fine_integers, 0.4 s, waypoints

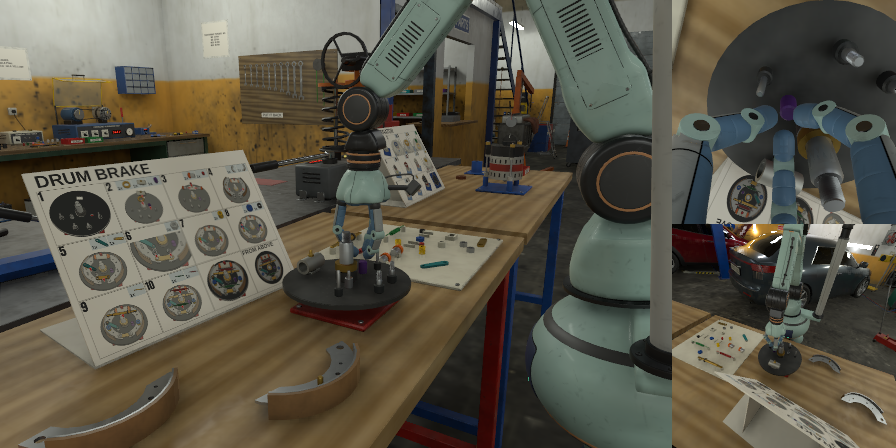R 373 47 91, 0 0 -100, 0 100 0, 15, tips 0 -14 145, 14 9 146, -13 7 146. Base. Camera -9 787 355, 49 -83 -25, -86 -51 -1
37331,4709,9125,25,31382,-29,1479,0,-1443,14458,1426,898,14579,-1295,736,14574,0,0,0

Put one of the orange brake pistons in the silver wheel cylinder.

37930,728,11888,4989,30992,-77,3869,0,-2667,14664,2367,1417,14687,-2414,1407,14672,6,-1,-1
